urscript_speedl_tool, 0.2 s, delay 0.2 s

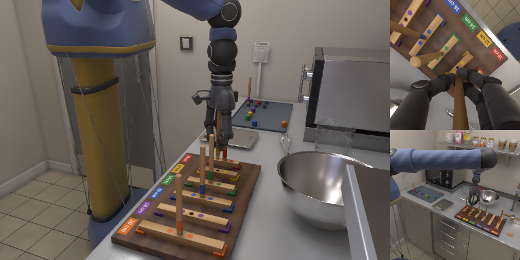R 73 359 780, 0 100 -2, -33 2 94, 0, tips 0 -9 176, 15 12 177, -15 7 176. Base. Camera 498, 0 38 93, 100 0 0

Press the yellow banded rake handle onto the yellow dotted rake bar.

speedl(in_tool([0.000, -0.002, 0.005, 0.00, 0.00, 0.00]), a=5)
rq_move(255)
set_thumb([0.000, 0.000, 0.000])
set_index([0.000, 0.000, 0.000])
set_middle([0.000, 0.000, 0.000])
set_base([0.000, 0.000, 0.00])
